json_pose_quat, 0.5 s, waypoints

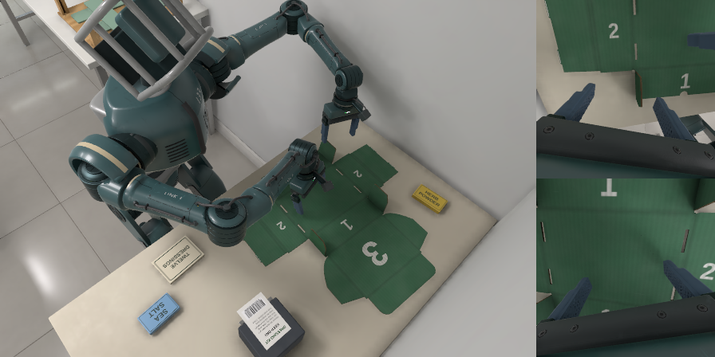R 449 115 38, 20 8 -98, -13 -99 -10, 110. L 441 325 102, 9 -12 -99, -66 -75 4, 90. Base. Camera 612 -520 1046, -25 51 -82, 88 47 3
{"right": {"position": [0.449, 0.115, 0.038], "rotation": [0.046, -0.991, 0.072, -0.098], "gripper": 0.110}, "left": {"position": [0.441, 0.325, 0.102], "rotation": [0.042, 0.934, -0.350, 0.061], "gripper": 0.090}, "base": [0.000, 0.000, 0.000]}

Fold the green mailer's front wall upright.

{"right": {"position": [0.422, 0.164, 0.036], "rotation": [0.068, -0.963, -0.234, -0.114]}, "left": {"position": [0.434, 0.316, 0.101], "rotation": [0.037, 0.783, -0.619, 0.046]}}
